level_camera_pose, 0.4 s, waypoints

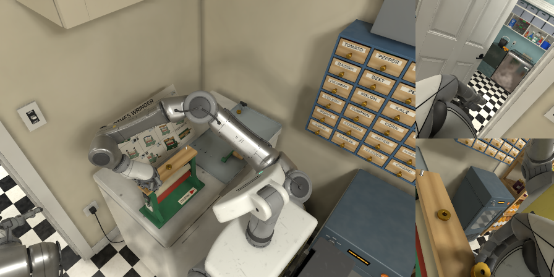R -207 877 585, 1 100 1, 100 -1 -4, 19, tips 16 33 134, 26 68 135, 7 67 135, -11 45 62. L -546 749 414, 1 44 90, 100 -7 3, 104, tips 9 10 133, 25 -112 135, 6 -113 135, -11 -113 131. Base. Camera 1124, 1 73 68, 100 -1 0
R448719396501600501600499496019t500500500i500500500m500500500r500500500 L363687354501544590600493503104t500500500i500500500m500500500r500500500 B500500500

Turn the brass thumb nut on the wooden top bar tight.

R449719397501600500560499420005t500512497i499494498m500495498r500500499
